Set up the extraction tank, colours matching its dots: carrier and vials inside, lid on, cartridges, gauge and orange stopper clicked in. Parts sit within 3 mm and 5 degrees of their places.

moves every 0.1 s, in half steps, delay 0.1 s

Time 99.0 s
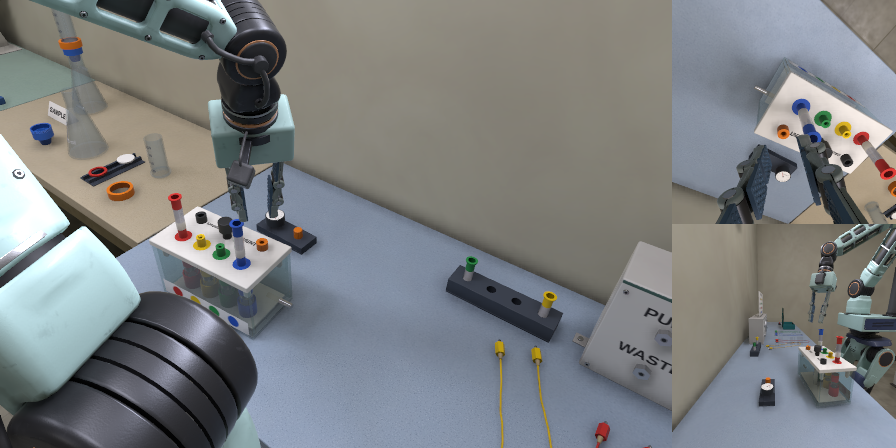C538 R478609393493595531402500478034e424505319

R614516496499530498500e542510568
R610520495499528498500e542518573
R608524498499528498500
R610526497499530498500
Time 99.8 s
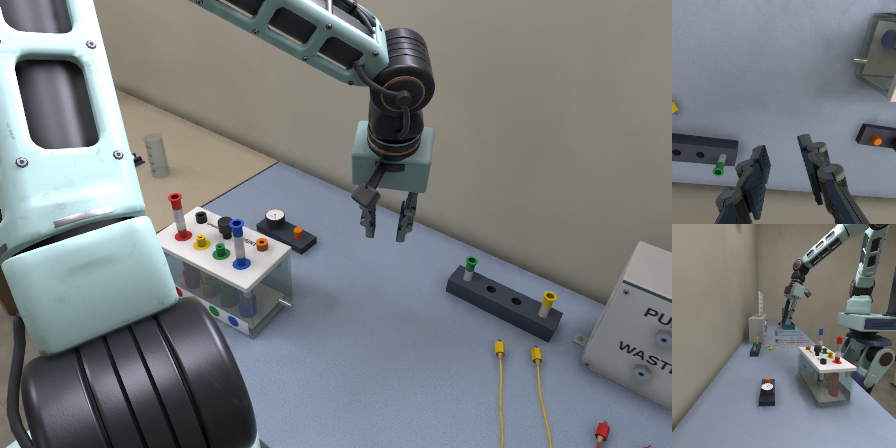C538 R526618391506595530402499522034e447511349

R610524497499528498500e567542554
R610524495499528498500e572542549
R610524497501530497500e574544542
R610526497501530497500e576546537
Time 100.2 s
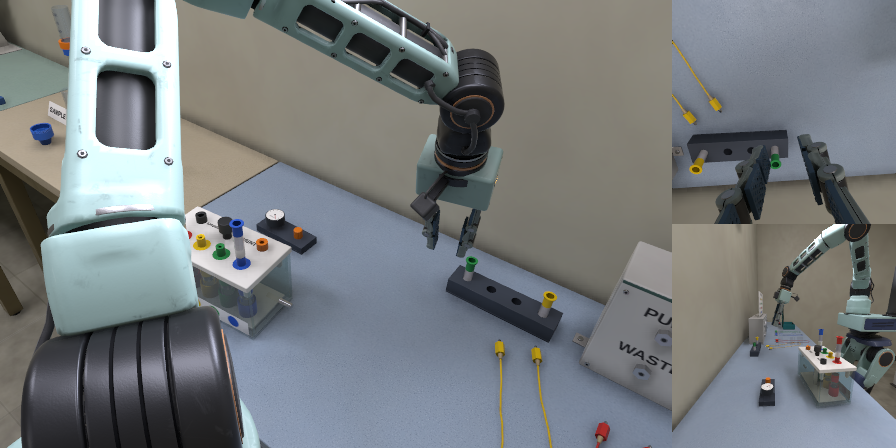C538 R550623391512596526409500542034e463520361

R608528496500528500500e577550532
R608530498500528500500
R606536498501528497500
R599542501501528497500
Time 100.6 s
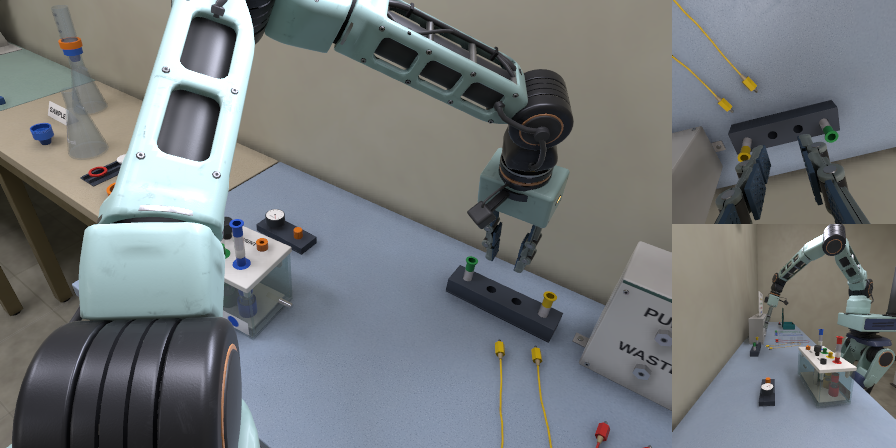C538 R574630390517596523421499561034e481531368

R590548501501528497500
R559548502501520497500
R530542503501512497500
R509524503
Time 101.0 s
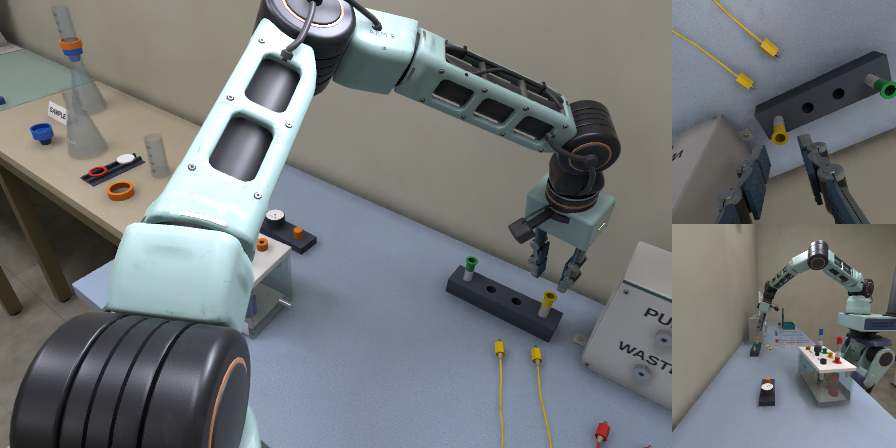C538 R593640390521596519434500575034e495543371

hold
hold
hold
hold
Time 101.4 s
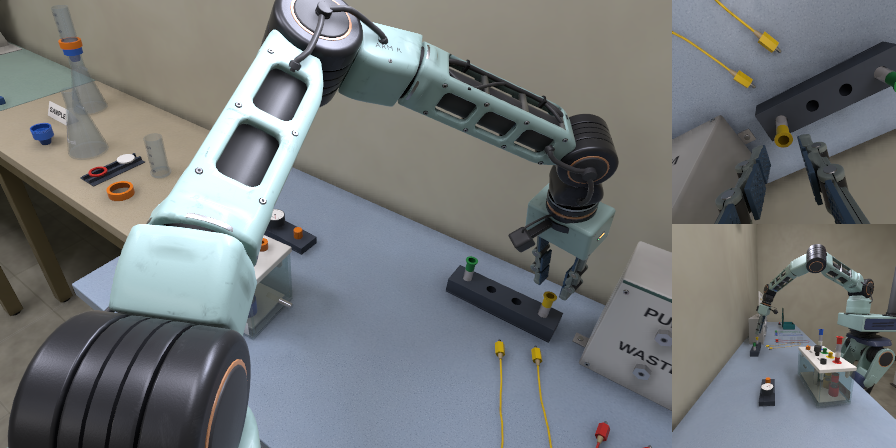C538 R594643390522596519435500576034e496546372

hold
R501514502
R504530505
R506542505
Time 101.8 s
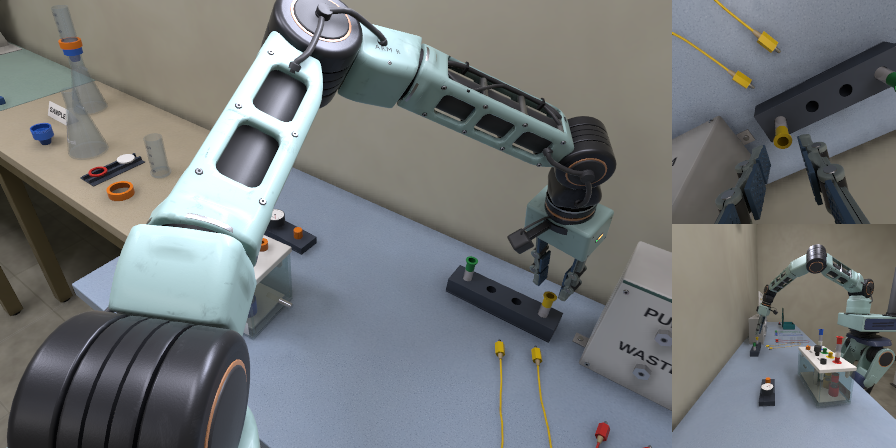C538 R594645390522596519435500576034e496546372

R506542506
R506536505
R503526503
R503514501
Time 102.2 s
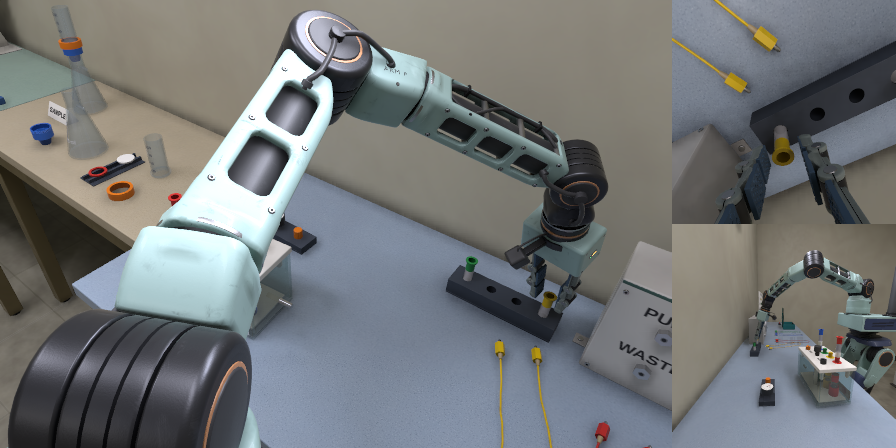C538 R595654391522596519435500576034e499551373

hold
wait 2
R500500500500500500466
hold
hold
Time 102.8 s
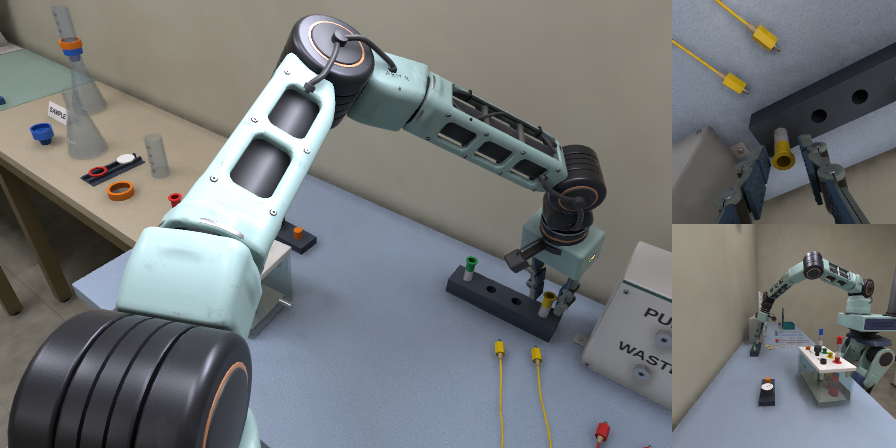C538 R595655392522596519435500576034e500552373

hold
hold
hold
hold
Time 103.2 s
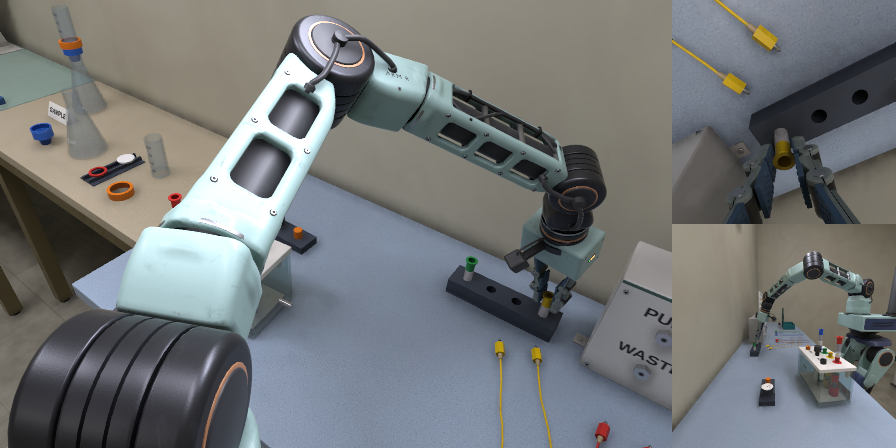C538 R595655392522596519435500576020e500553373

hold
R500490500
R500474500
R500460500
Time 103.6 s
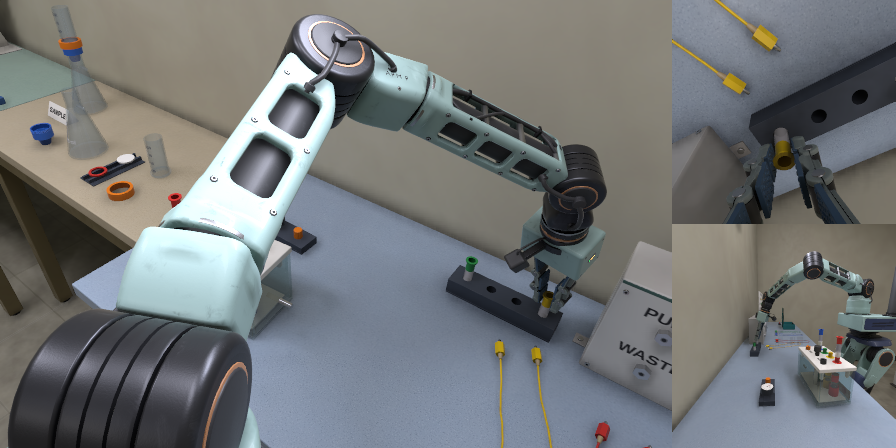C538 R595654392522596519435500576020e499552373

R497454499
R484448501500494500500
R459444504500486500500
R432446509498480501500
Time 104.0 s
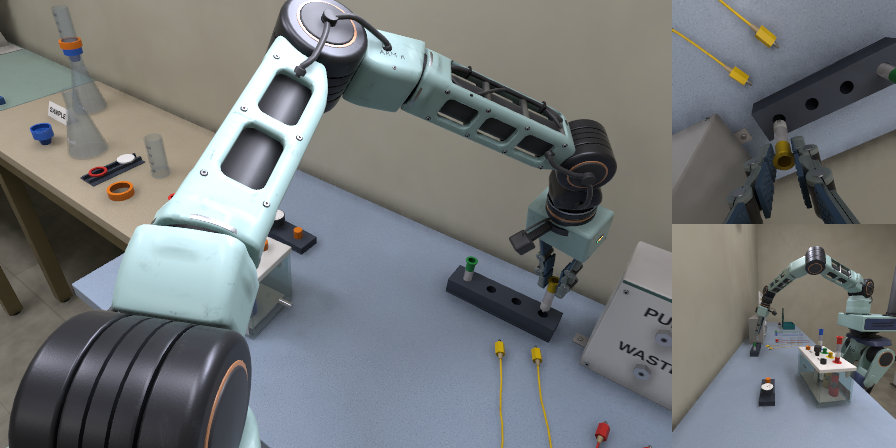C538 R595646391522596519435500576020e497546372

R411454511498476501500
R399462511499474503500
R394468510499474503500
R394472510498474501500
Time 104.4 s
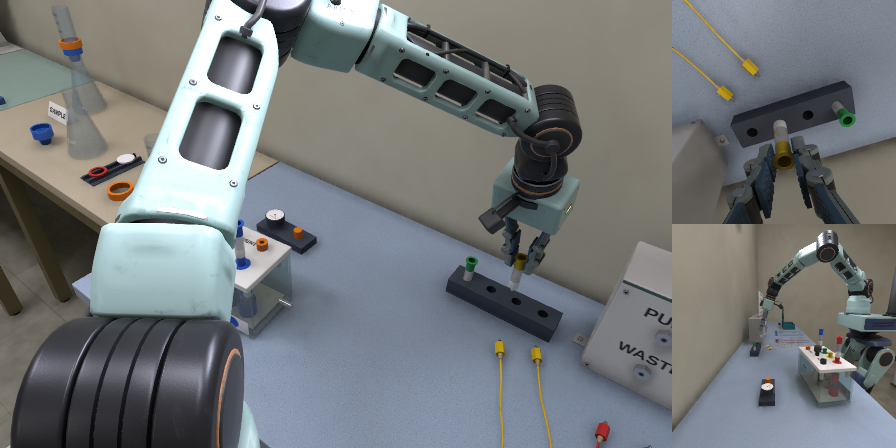C538 R576634394519595523422500563020e482534370

R390474511498474501500
R390476511499474503500
R392476511499474503500e425464467
R393478513499474503500e426468464
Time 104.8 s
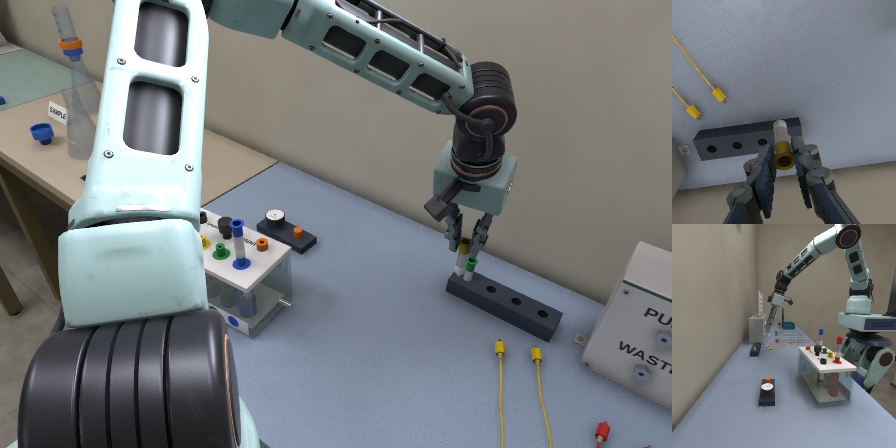C538 R553628396514596526411500547020e465524364

R393478513500474500500e428468458
R392478511500474500500
R394476510499474503500
R393476513499474503500
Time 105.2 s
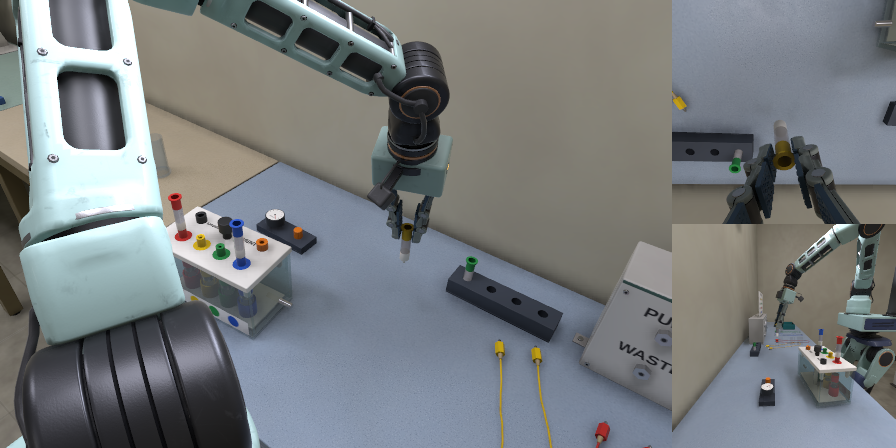C538 R530622398509595528404501529020e448517354

R395478512498476501500
R390478511500474500500
R390476511501474502500e448482441
R392476511501474502500e450486442
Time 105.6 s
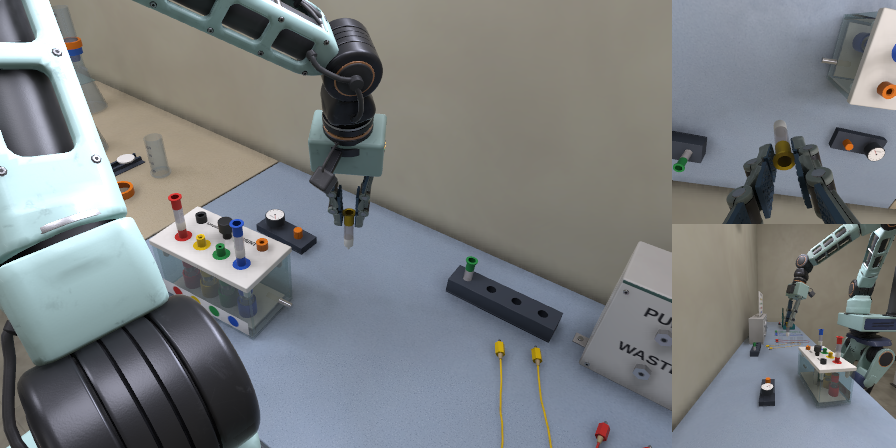C538 R506617400504596529401501510020e435511342

R393478513499474503500
R393478513498474501500
R391480513500474500500
R392482511501474502500
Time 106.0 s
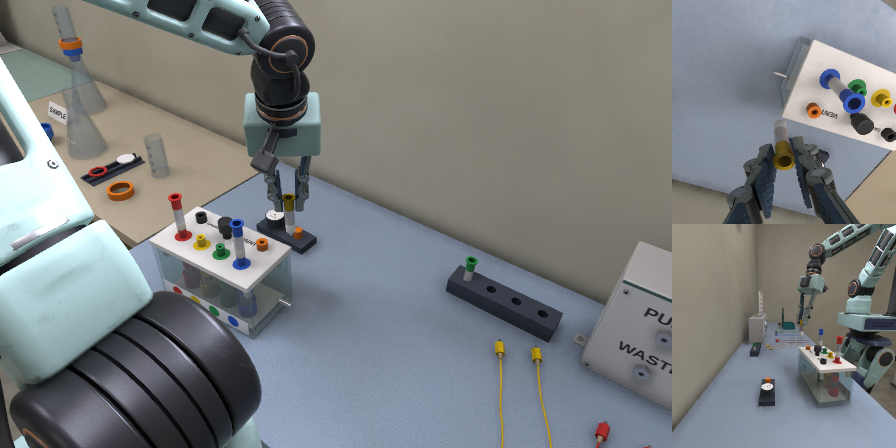C538 R483612403498596529400500491020e425508329

R392484511501474502500e471500455
R395492512501474502500e472506463
R395506512501476502500
R417520509501480502500
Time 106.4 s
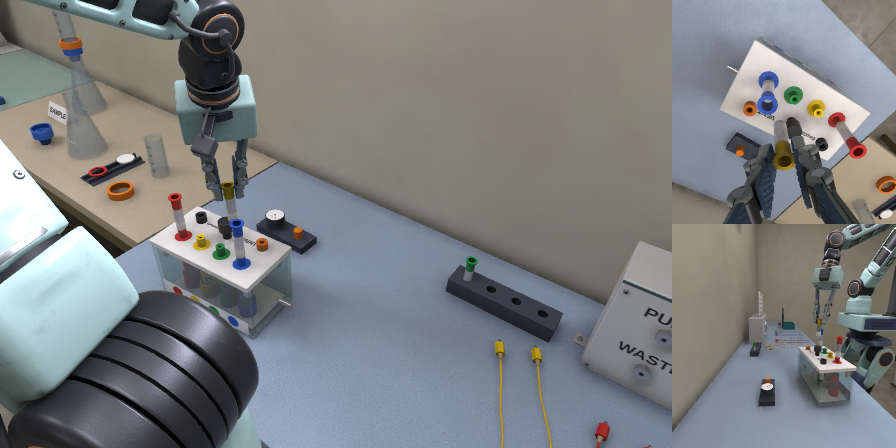C538 R460609405492596528404501472020e418508319

R455532504500486500500
R484530503
R496516501
hold
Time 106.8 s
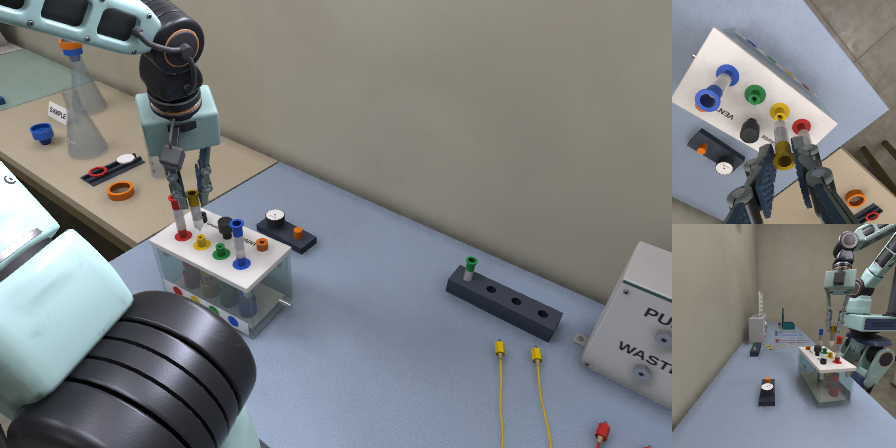C538 R448615406489596527408500462020e416510318

hold
hold
R501504502501500502500
R499506504
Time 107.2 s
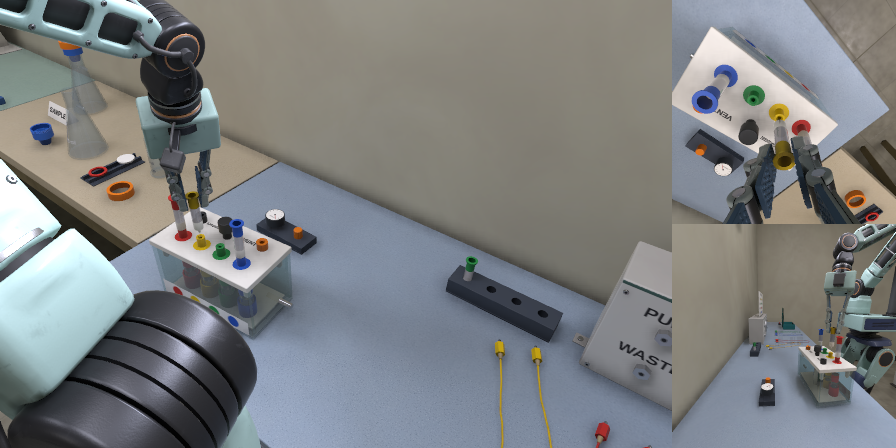C538 R447615406489596527408500462020e416511318

R501508504501500502500
R501510502
R500512500
R500514500
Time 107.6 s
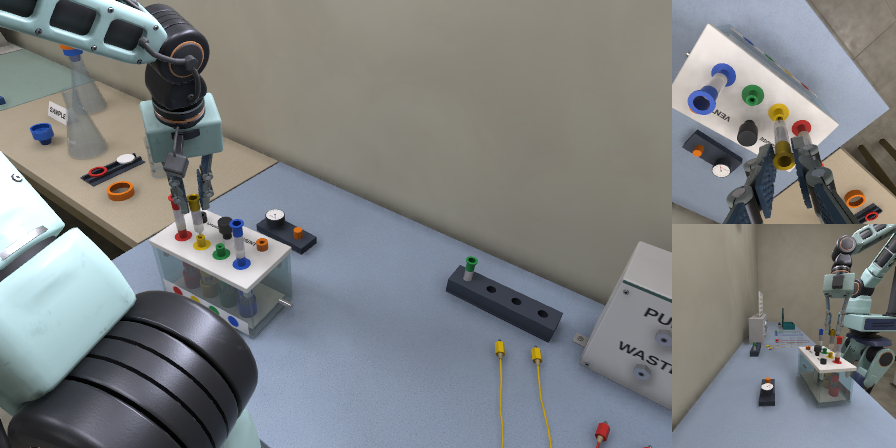C538 R448617407488595527408499462020e416511320

R499514498
R499512498
R499514498
R499516498
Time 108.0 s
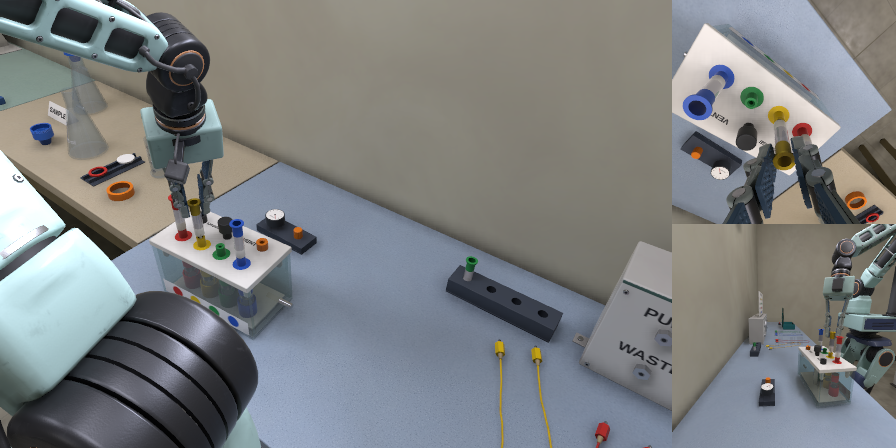C538 R447619407488595528408499462020e416511321

R499520498
R499522498
R499526496
R497524497
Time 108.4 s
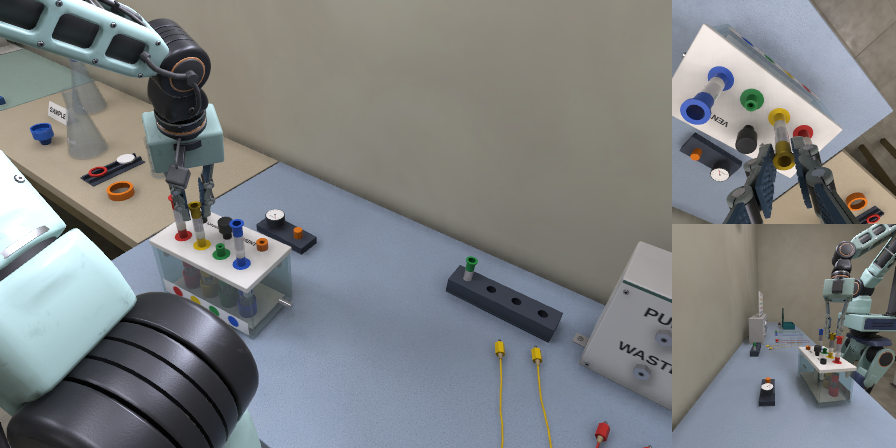C538 R448621407487595528408499462020e416512321

hold
R499522496
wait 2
R499516496
R499510498
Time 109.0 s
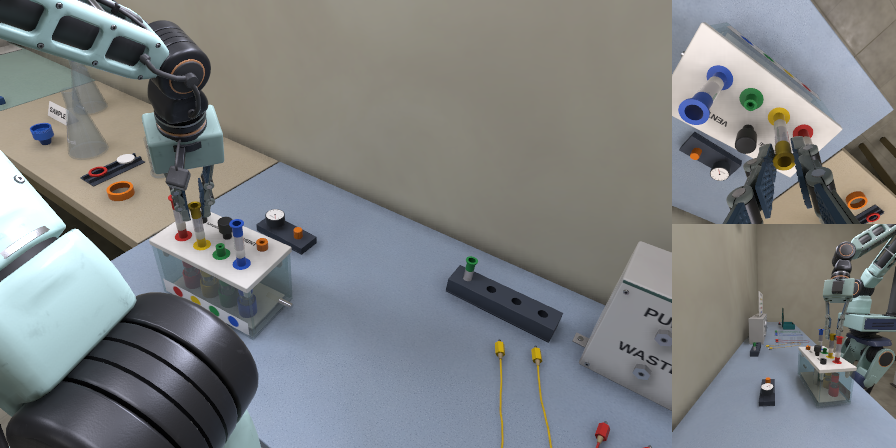C538 R447621407487595529408499462020e416512321

R499504498
R500498500
hold
hold
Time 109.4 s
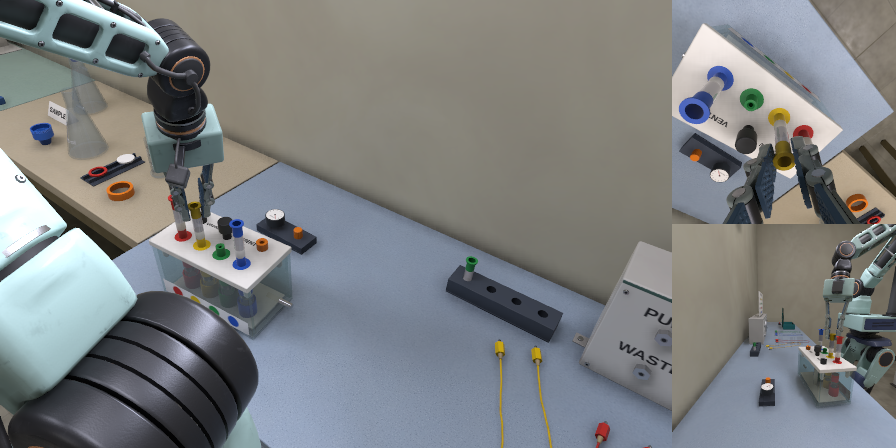C538 R447621407488595527408499462020e416512321

hold
R500500500500500500510
R500500500500500500509
hold
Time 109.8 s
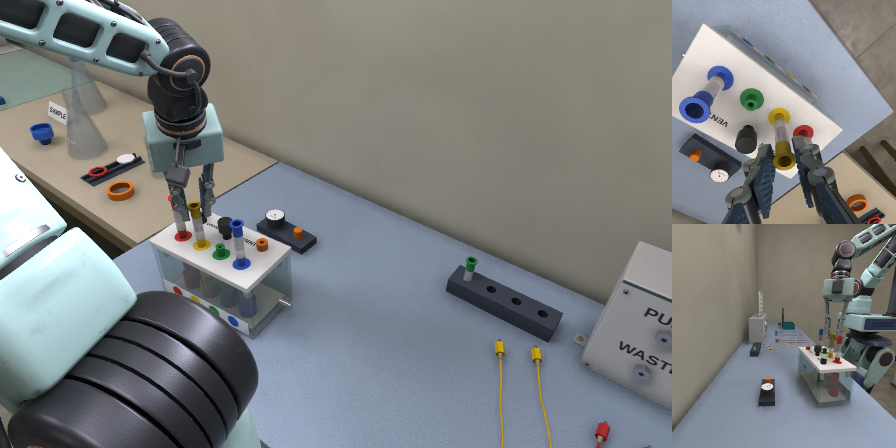C538 R447621407488595527408499462027e416512321

hold
R500496500
R501482497503500501500
R506464494504502501500
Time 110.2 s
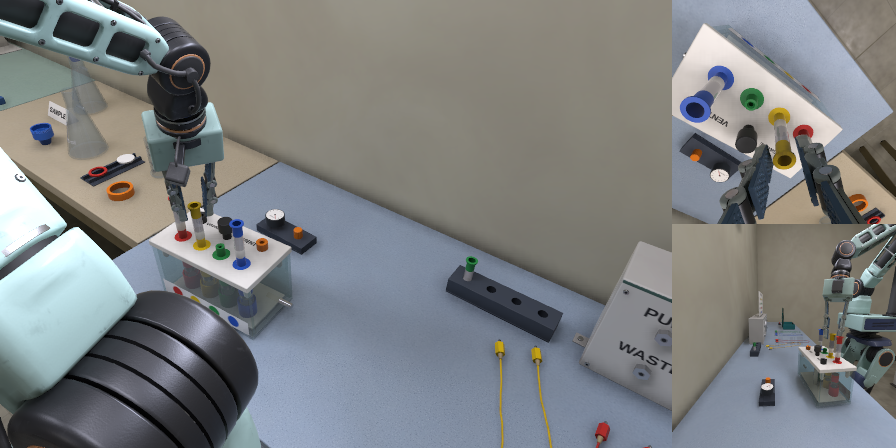C538 R447620407488595527408499462029e416512321

R527450492502508499500
R550448493500514500506e511484488
R579470498498520501500e515492514
R599496501498524501500e520500538
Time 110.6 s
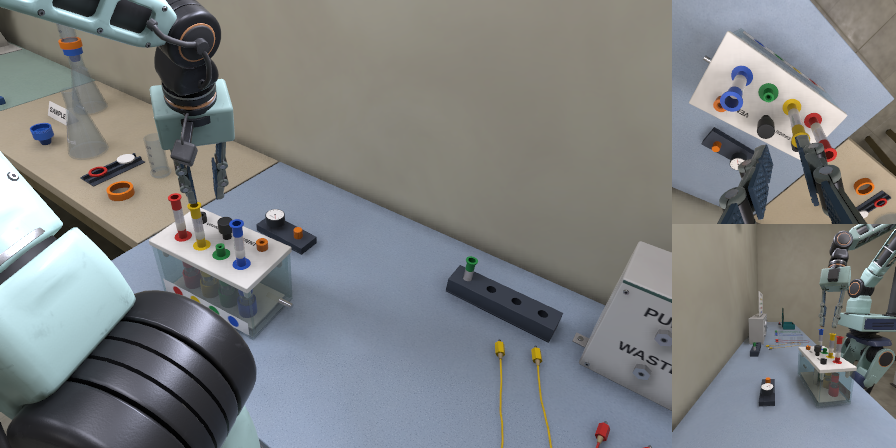C538 R455610405489595530405499469033e418508317

R607510502500526500500
R606516503499526498500
R604520503499524498500
R602524506499524498500
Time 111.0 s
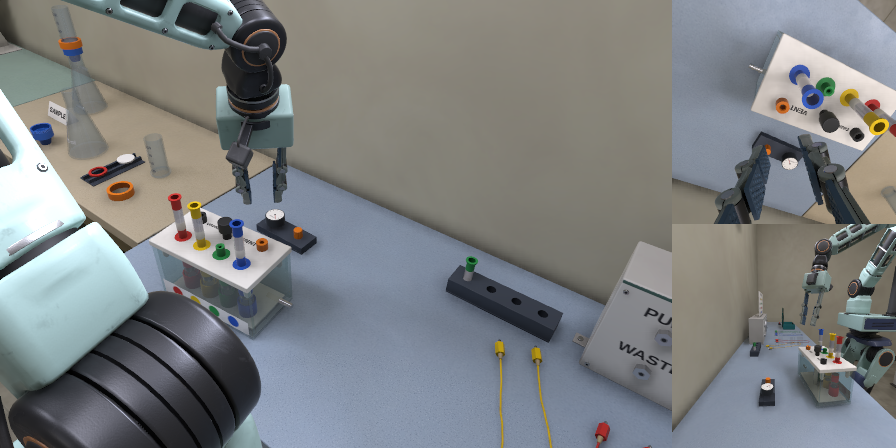C538 R478612406495595531401499487035e424508327

R604524505499526498500
R602524506500526500500e537526564
R604524505500526500500
R604526505499524498500
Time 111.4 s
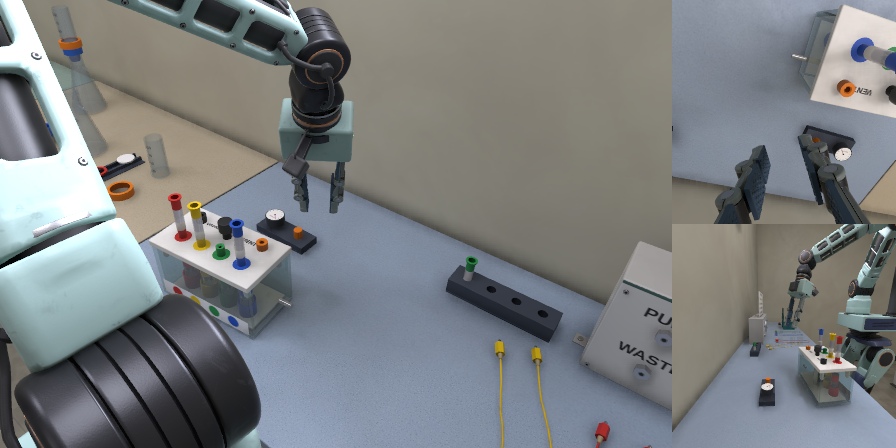C538 R501617407501595530400499506035e432512341

R602524506499524498500
R604524503499526498500
R602524504500526500500
R602526506501526497500
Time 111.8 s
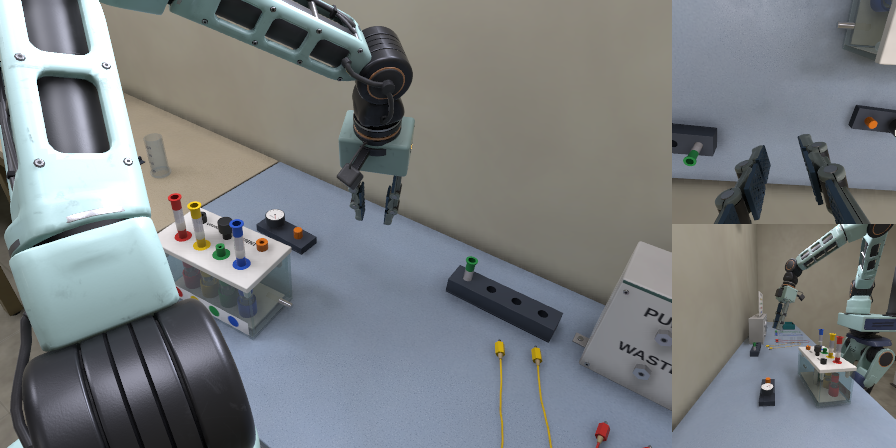C538 R520622408506596529402499522035e444519354

R602528506501526497500
R602528506499524498500
R602532504500524500500
R600536504502526499500
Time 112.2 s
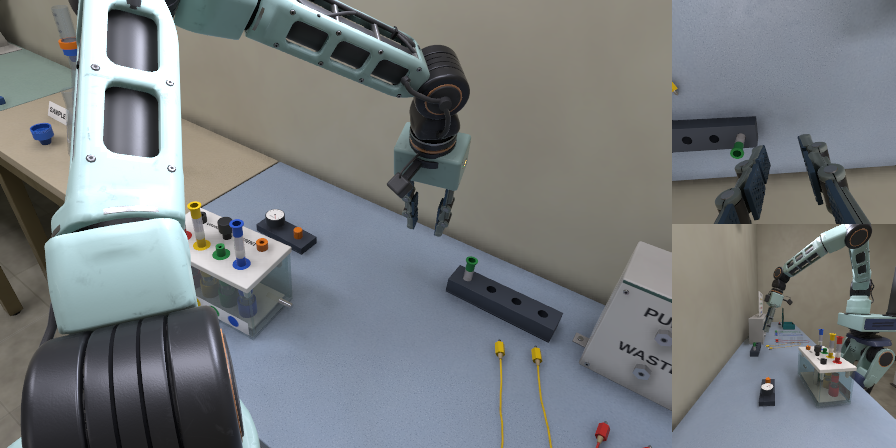C538 R545629410512596526409500542035e458527365

R592544507501524497500
R580548508499522498500
R552548507499516498500
R526540504502510499500
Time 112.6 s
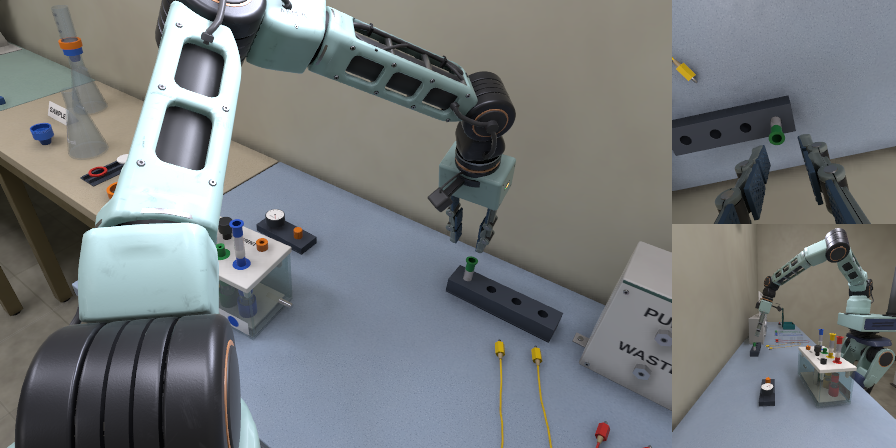C538 R564639411516596523418500557035e473538372

R507522502
R501506502501502497500
hold
R498500501
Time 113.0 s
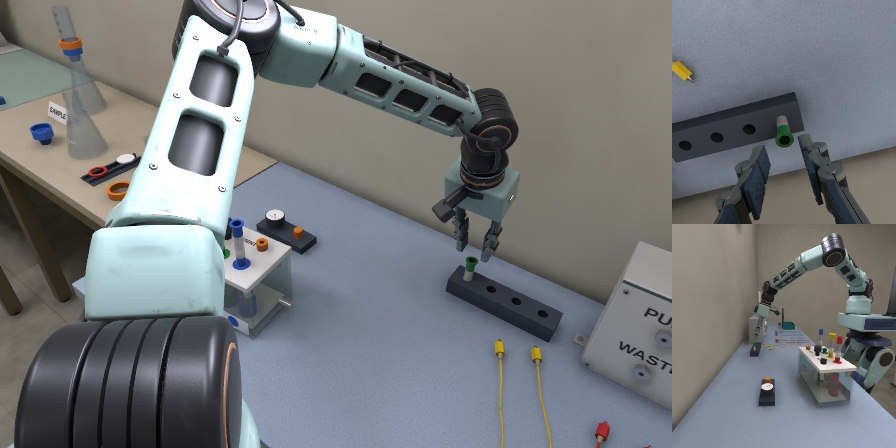C538 R566643411517596523420500560035e476542373

R500502500
R501514504
R502528508
R504540507
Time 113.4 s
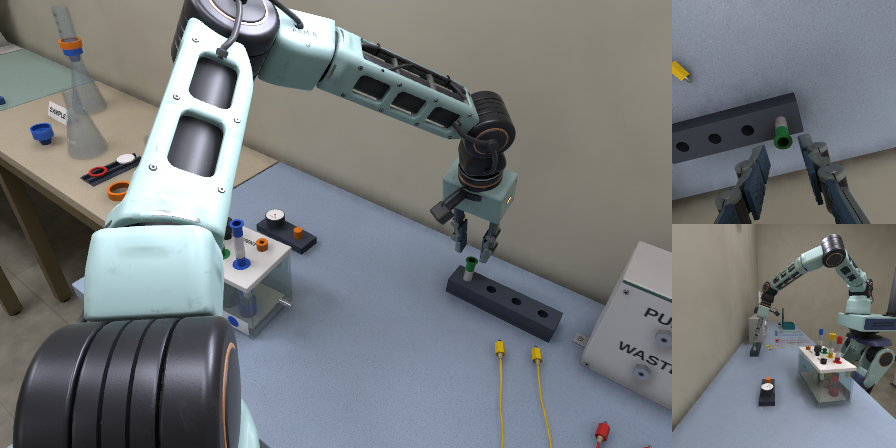C538 R566645412518596524420500560035e475543374

R506542506
R504536507
R504526505
R501514502
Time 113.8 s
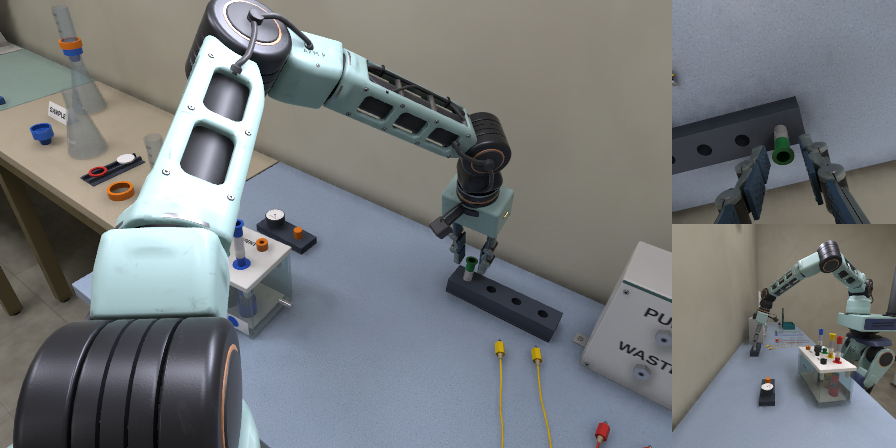C538 R567653413518596523420500560035e478549375

hold
hold
R500500500500500500466
R500500500
hold
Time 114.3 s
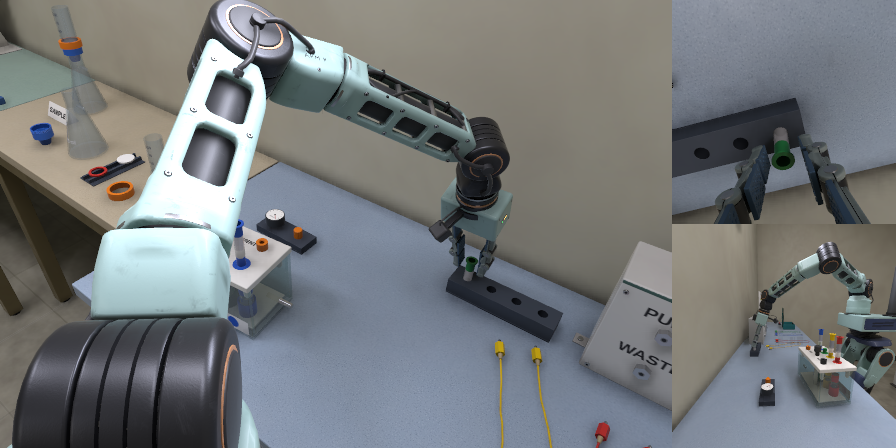C538 R567655413518596523420500560033e478550376

hold
hold
hold
R500496500
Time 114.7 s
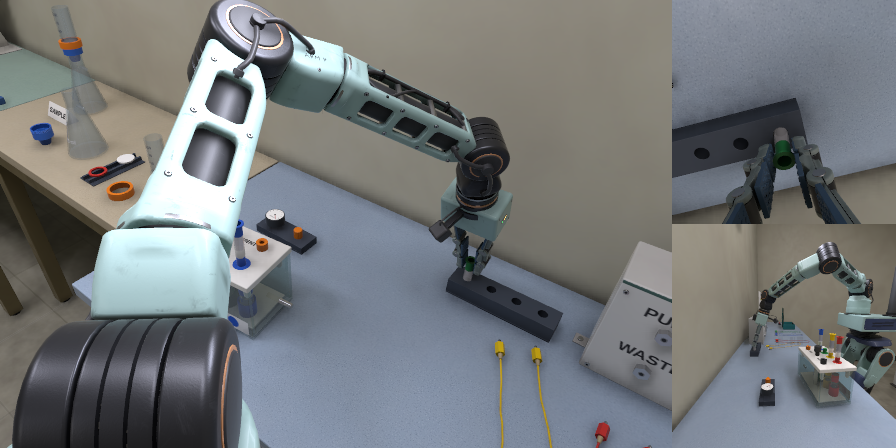C538 R567655413518596523420500560021e478550376

R500482500
R500466500
R500454500
R500446500500496500500
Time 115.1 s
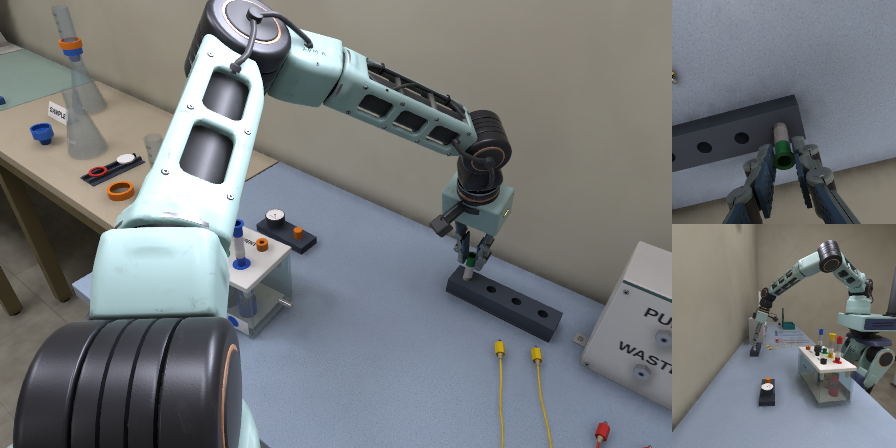C538 R567651413518596524420500560020e477548375

R500428500500490500500
R497412499498484501500
R493400498498480501500
R487392500500478500500
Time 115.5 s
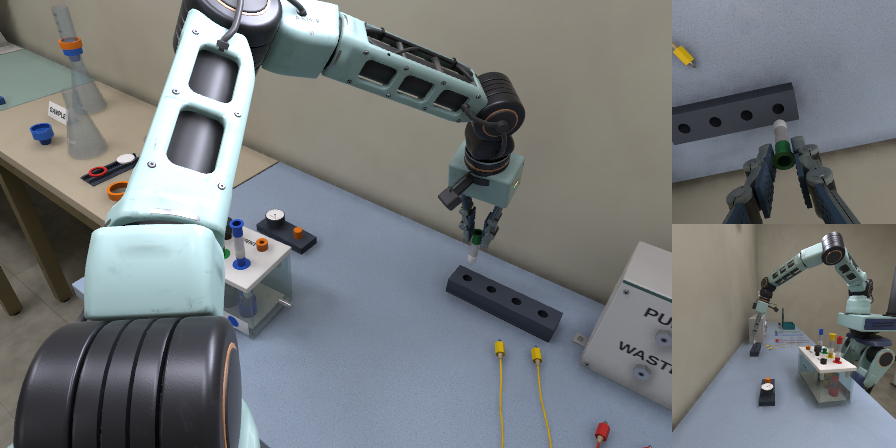C538 R567636413516596525416500554020e476539372

R481390500501476502500
R474392498499476503500e487448471
R463398495498476501500e476450470
R448406493500478500500e464448465
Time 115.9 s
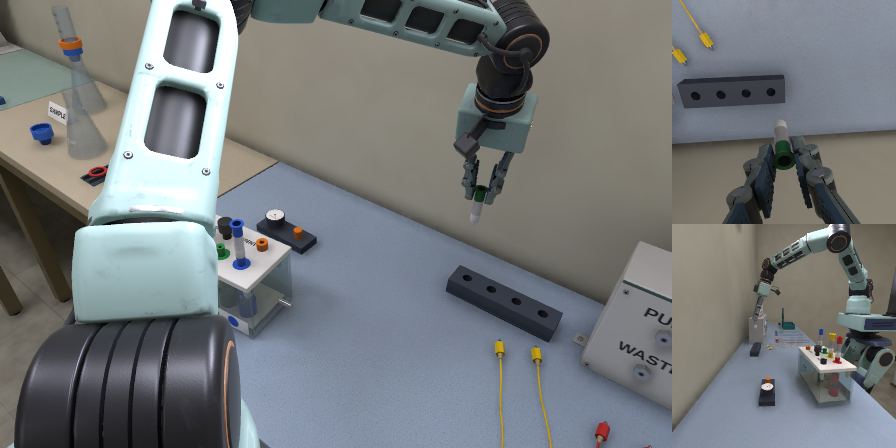C538 R564615413512596527409500541020e474526366

R426424492500478500500
R409448491499476503500
R396474490498476501500
R391494488498478501500
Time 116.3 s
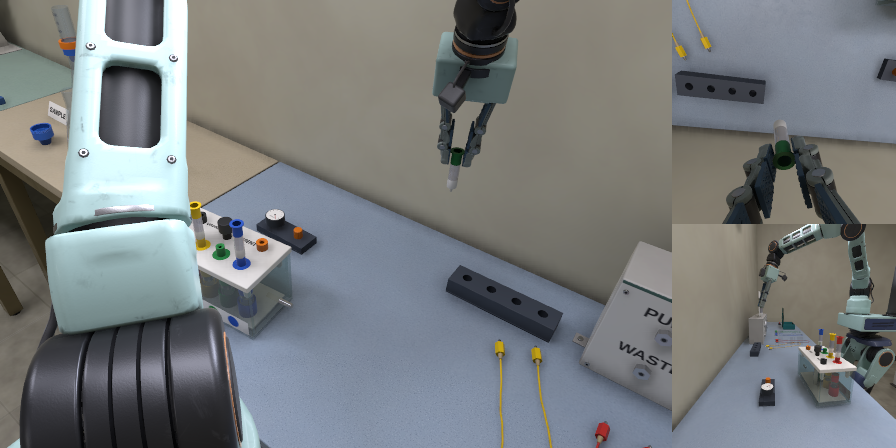C538 R548595411507596529403500522020e463515357

R385502488499476503500
R387502487499476503500
R390502488500476500500e434482449
R387502487498476501500
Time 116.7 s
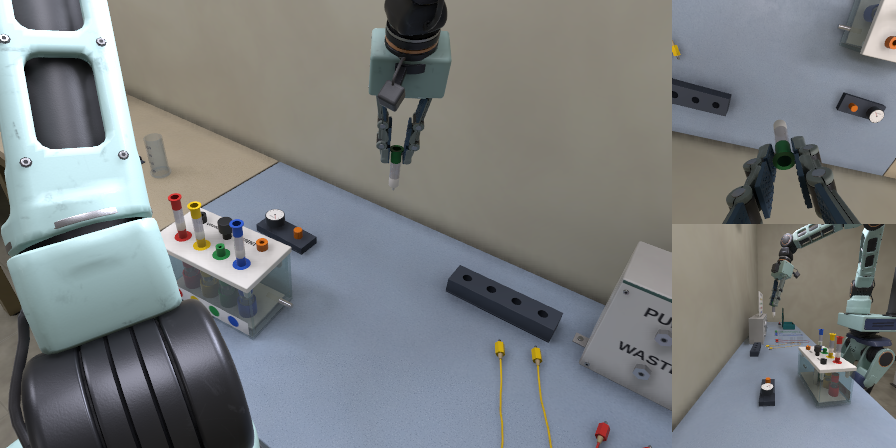C538 R524594408502596529400500505020e448508346

R387500487498478501500
R391500488499478503500
R388502489499476503500
R388502489500476500500e450496442
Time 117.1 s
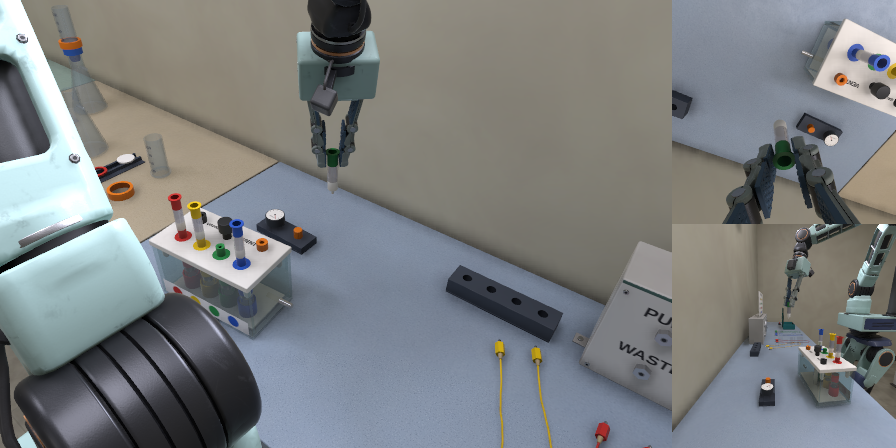C538 R500594405497596529401500488020e435505333

R390502488500476500500e452500442
R391506486499478503500e460500445
R393520487499478503500e466502452
R400538489498476501500e470506463
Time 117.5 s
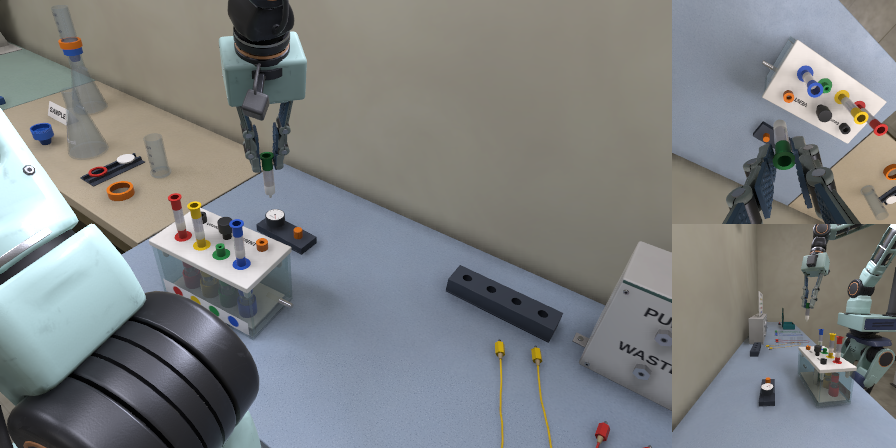C538 R476595403492596528404501471020e424505320

R420562492500476500500e481510487
R446578494501480502500e490512509
R474574496501486502500
R491556499500490500500
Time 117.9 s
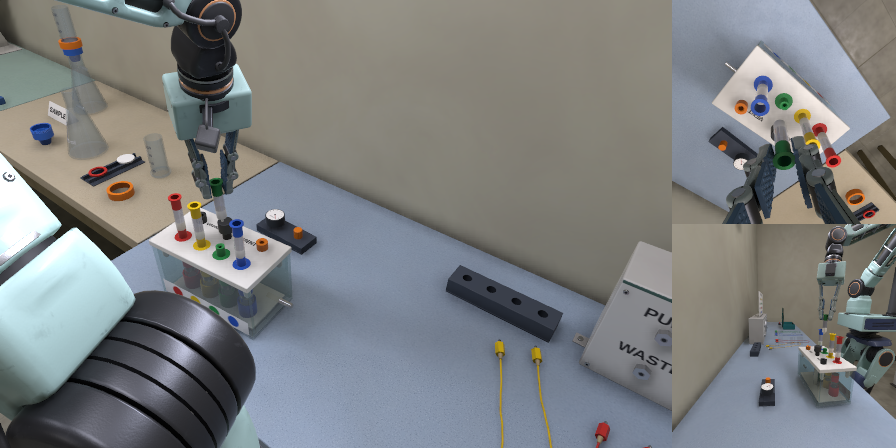C538 R458607401487596526410500456020e419507317

R498528501
hold
hold
hold
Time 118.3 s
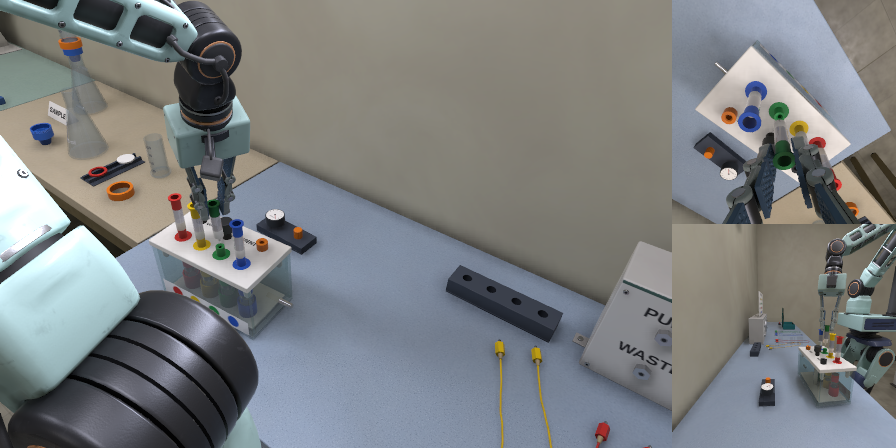C538 R457615401486596526412500452020e419508320

R501504502501500502500
R501508502
R501510502501500502500
R499510503501500502500
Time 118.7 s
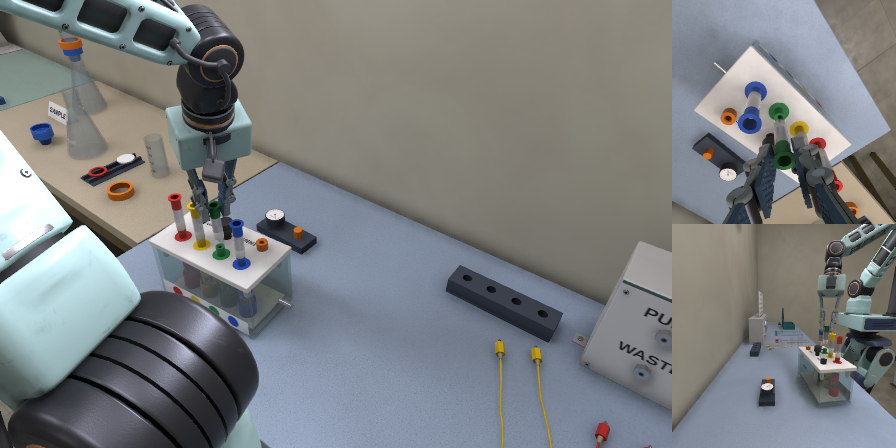C538 R457616401485596526412499452020e420508321

R501512502
R500516500
R499514498
R499510498
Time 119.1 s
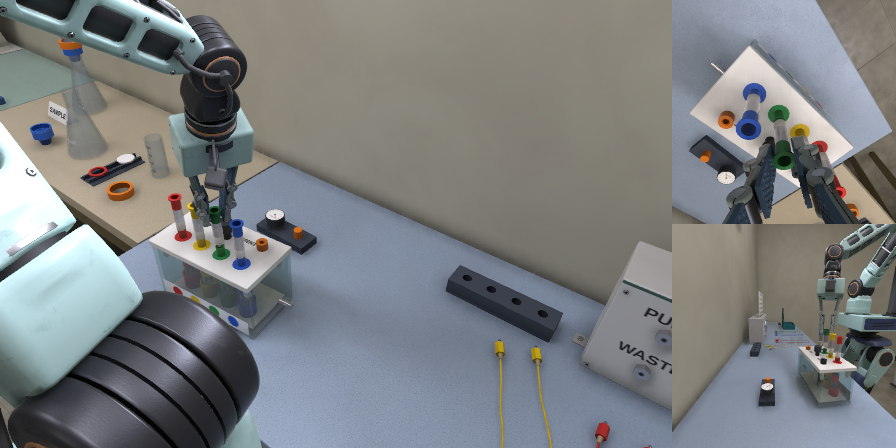C538 R457619401484595526412499452020e420509323

R499512498
R499516498
R499518498
R497520499
